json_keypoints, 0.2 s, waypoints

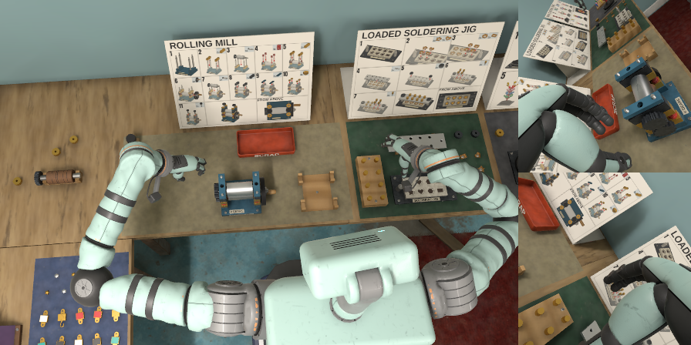R 412 -218 214, 0 0 -100, 94 34 0, 81, tips 12 -10 103, 18 88 104, 4 88 105. L 414 323 213, 0 -1 -100, -34 94 -1, 34, tips 13 -16 105, 18 -63 105, 3 -63 106. Base. Camera 15 183 1364, 32 -3 -95, -8 -100 1
{"right": {"points": [412.5, -217.6, 333.5, 364.8, -234.7, 213.7, 459.4, -200.7, 213.4], "thumb": [12.4, -9.7, 103.4], "index": [18.0, 88.1, 104.4], "middle": [3.7, 88.3, 105.3]}, "left": {"points": [414.1, 324.2, 332.7, 404.6, 348.4, 212.5, 422.8, 297.6, 213.0], "thumb": [12.9, -16.0, 104.7], "index": [17.9, -62.5, 105.5], "middle": [3.3, -62.7, 105.6]}, "base": [0.0, 0.0, 0.000]}

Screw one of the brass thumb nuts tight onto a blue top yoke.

{"right": {"points": [412.5, -217.6, 333.5, 372.5, -232.0, 213.7, 451.6, -203.5, 213.4], "thumb": [12.4, -10.7, 103.4], "index": [13.4, 88.9, 104.4], "middle": [4.2, 40.8, 76.1]}, "left": {"points": [413.8, 324.2, 332.3, 404.2, 348.9, 212.1, 422.6, 297.3, 212.5], "thumb": [13.0, -15.9, 104.7], "index": [17.9, -62.6, 105.4], "middle": [3.3, -62.7, 105.5]}, "base": [0.1, -0.2, 0.000]}
